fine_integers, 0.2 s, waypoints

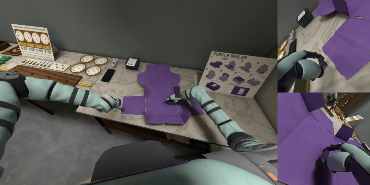R 413 -320 6, 4 5 -100, 47 88 6, 0, tips 27 65 79, 24 92 102, 5 34 54. L 416 73 44, -13 1 -99, -97 18 13, 0, tips 28 -65 79, 24 -93 102, 5 -34 54. Base. Head -10 49. Camera 103 -13 615, 59 -11 -80, -17 -99 1
41254,-32040,602,7590,30191,873,0,2737,6540,7946,2424,9187,10214,500,3420,5395,41563,7263,4366,19405,-23411,-1434,0,2765,-6539,7902,2394,-9262,10213,452,-3396,5392,0,0,0,-1709,8581

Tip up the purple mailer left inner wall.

41160,-32253,-640,7659,30277,6,0,2796,6557,8000,2149,7529,10638,503,3428,5397,41722,7229,4349,19427,-23460,-1673,0,2766,-6530,7905,2392,-9260,10215,449,-3398,5383,5,-4,-5,-1705,8582
